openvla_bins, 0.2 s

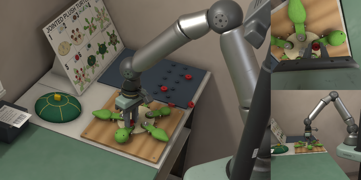R -16 112 1606, -1 82 57, -69 41 -60, 26. Base. Camera 1104, 6 -79 -61

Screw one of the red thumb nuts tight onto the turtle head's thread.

128 128 128 128 128 128 94 128 128 128
